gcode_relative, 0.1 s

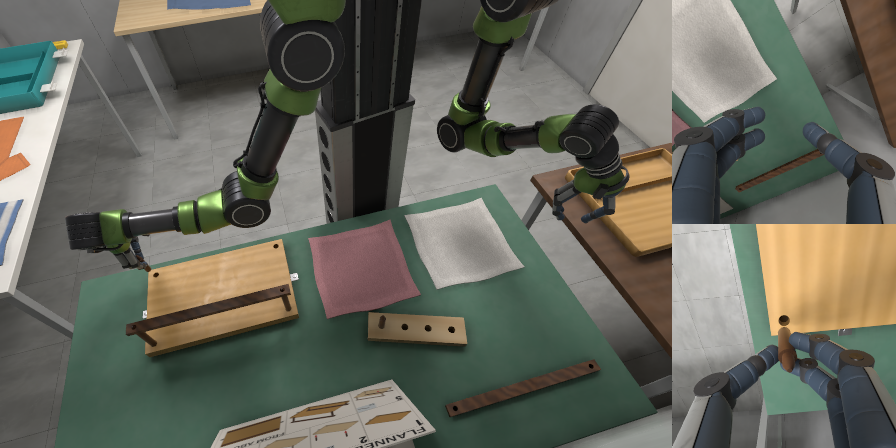R -82 -708 909, 3 1 -100, 99 -17 3, 2, tips 0 -11 145, 12 13 147, -12 3 145. L 374 293 1068, 0 0 -100, 72 70 0, 36, tips 0 27 145, 12 -26 147, -12 -26 146. Base. Camera 643 -405 1773, -56 22 -80, 41 91 -4

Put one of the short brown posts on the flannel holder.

T1 G91 G1 X0.1 Y1.1 Z-3.8 A0.1 B-0.7 C0.0 S0.0
T2 G91 G1 X0.0 Y0.0 Z0.0 A0.0 B0.0 C0.0 S35.9
